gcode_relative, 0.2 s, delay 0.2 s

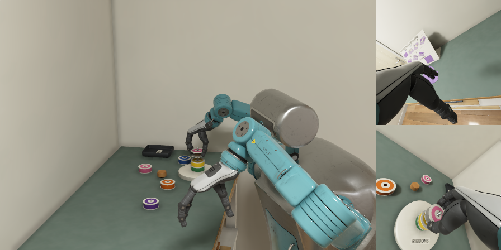R 249 -580 92, 0 0 -100, 57 -82 0, 37, tips 16 20 124, 21 71 125, 4 73 126. L 454 149 205, 0 0 -100, -100 0 0, 96, tips 15 12 123, 21 -106 124, 4 -106 125. Base. Camera 808 1217 773, -27 -92 -29, -96 28 -1

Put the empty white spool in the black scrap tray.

T1 G91 G1 X2.6 Y-7.9 Z26.4 A0.0 B0.0 C0.0 S21.9
